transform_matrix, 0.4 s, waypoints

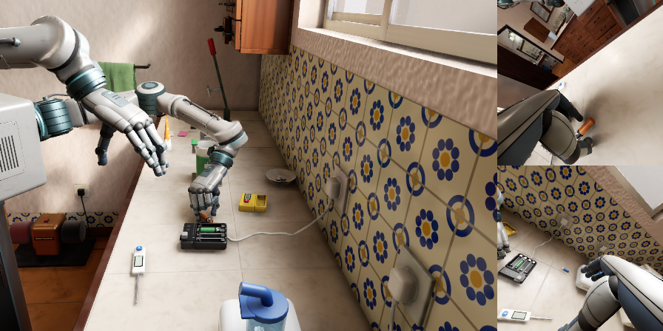R 590 0 271, 0 0 -100, 94 35 0, 93, tips 15 -10 122, 21 103 119, 4 105 123, -13 105 119, -28 101 98. L 559 275 18, 22 -8 -97, 32 95 -1, 15, tips 15 -23 122, 15 -71 123, 7 -36 86, -9 -32 78, -18 -32 70. Camera 1059 -454 538, -42 82 -39, 88 48 5
right matrix: -0.345 0.939 0.001 0.590 0.939 0.345 0.001 0.000 0.000 0.002 -1.000 0.271; gripper: 0.093; thumb: 0.015 -0.010 0.122; index: 0.021 0.103 0.119; middle: 0.004 0.105 0.123; ring: -0.013 0.105 0.119; little: -0.028 0.101 0.098
left matrix: -0.921 0.320 0.222 0.559 0.310 0.947 -0.082 0.275 -0.236 -0.007 -0.972 0.018; gripper: 0.015; thumb: 0.015 -0.023 0.122; index: 0.015 -0.071 0.123; middle: 0.007 -0.036 0.086; ring: -0.009 -0.032 0.078; little: -0.018 -0.032 0.070

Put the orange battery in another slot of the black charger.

right matrix: -0.345 0.939 0.002 0.590 0.939 0.345 0.000 0.000 0.000 0.002 -1.000 0.271
left matrix: -0.921 0.321 0.222 0.559 0.311 0.947 -0.082 0.275 -0.236 -0.006 -0.972 0.015; gripper: 0.016; index: 0.015 -0.072 0.123; middle: 0.006 -0.036 0.086; ring: -0.009 -0.031 0.078
